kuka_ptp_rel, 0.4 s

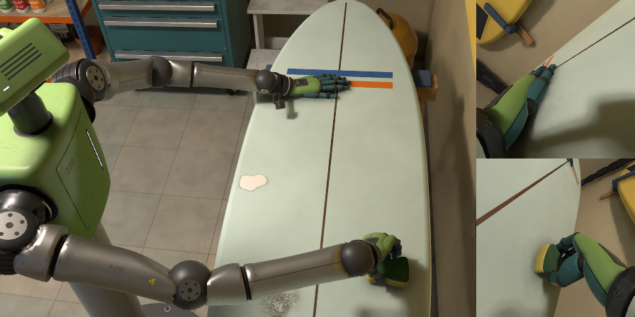R joints 68 5 -49 30 77 -56 -84, 773 -59 915, 40 -4 -92, 11 99 0, 38, tips 16 20 124, 21 72 125, 4 74 125, -13 73 122, -27 74 109. L joints 22 54 -27 63 33 -14 30, 636 591 831, 43 11 -90, -87 -22 -45, 30, tips 56 -104 74, 27 -145 95, 4 -155 100, -18 -146 96, -40 -123 85. Camera 625 -769 2075, -14 66 -73, 99 10 -10

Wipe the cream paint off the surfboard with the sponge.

R: PTP_REL {A1 -0.52, A2 3.88, A3 -2.59, A4 13.12, A5 -2.39, A6 -2.68, A7 10.69}
R: GRIP(0.0)
R: SET_thumb({thumb_x -0.2, thumb_y 2.4, thumb_z 0.1})
R: SET_index({index_x 0.0, index_y -6.6, index_z -0.6})
R: SET_middle({middle_x 0.3, middle_y -7.4, middle_z -0.5})
R: SET_ring({ring_x -0.2, ring_y -11.1, ring_z -0.1})
R: SET_little({little_x -0.1, little_y -10.6, little_z 0.0})
L: PTP_REL {A1 0.10, A2 -0.01, A3 -0.11, A4 -0.08, A5 0.05, A6 0.03, A7 -0.03}
L: GRIP(28.4)
L: SET_thumb({thumb_x 1.4, thumb_y 0.7, thumb_z 0.9})
L: SET_index({index_x -1.0, index_y 1.4, index_z 2.3})
L: SET_middle({middle_x 0.2, middle_y 1.4, middle_z 2.5})
L: SET_ring({ring_x 1.0, ring_y 1.1, ring_z 0.6})
L: SET_little({little_x -0.1, little_y 1.0, little_z 2.3})
